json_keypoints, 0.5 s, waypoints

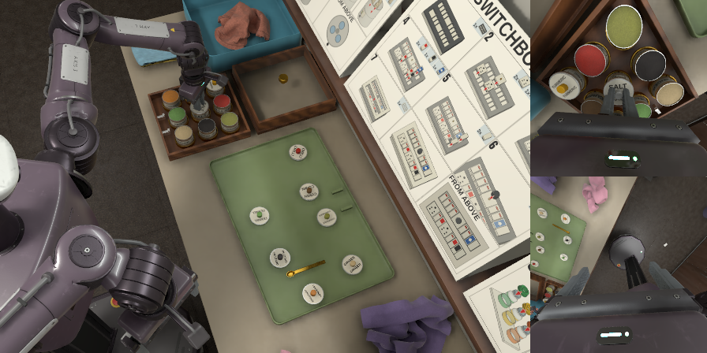R 334 -81 491, 0 0 -100, -48 -88 0, 110. L 204 657 73, 0 0 -100, -30 -95 0, 14. Base. Camera 503 -262 1327, -5 48 -87, 99 12 1
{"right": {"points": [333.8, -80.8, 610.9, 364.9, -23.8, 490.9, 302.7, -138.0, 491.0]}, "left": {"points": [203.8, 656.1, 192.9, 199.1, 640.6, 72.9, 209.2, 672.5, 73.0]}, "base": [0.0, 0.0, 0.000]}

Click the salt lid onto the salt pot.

{"right": {"points": [334.3, -79.8, 610.7, 365.3, -22.9, 490.6, 303.1, -137.1, 490.8]}, "left": {"points": [204.6, 657.6, 187.1, 197.2, 634.1, 67.0, 212.2, 681.3, 67.1]}}
